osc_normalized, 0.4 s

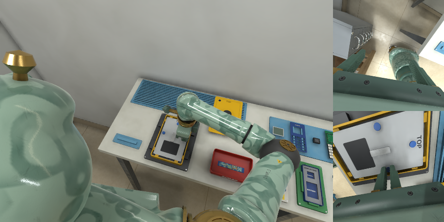R 453 -176 37, -1 0 -100, 98 -18 -1, 9. L 388 323 132, 0 0 -100, 0 -100 0, 110. Base. Camera 64 -167 751, 58 9 -81, 14 -99 -1

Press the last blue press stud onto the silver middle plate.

[-0.002, -0.003, -0.025, 0.000, 0.000, 0.000, 0.99, 0.000, 0.000, 0.000, 0.000, 0.000, 0.000, -1.00, 0.000, 0.000, 0.000]
